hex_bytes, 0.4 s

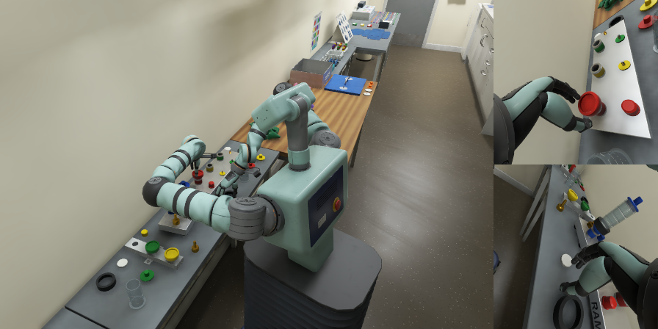R -61 906 1107, 0 100 0, -85 0 -52, 40, tips 13 13 104, 18 65 105, 4 66 105. L -204 849 1213, -1 100 0, 27 0 -96, 43, tips 13 -12 105, 18 -66 106, 3 -69 106. Base. Camera 1764, 1 56 83, 100 -2 0

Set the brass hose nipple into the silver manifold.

A8EBF076780C80A82E7FD8008008008008008008008008004EBB3572281876B8C59568037E37FA8008427FA80181A7F9800800800
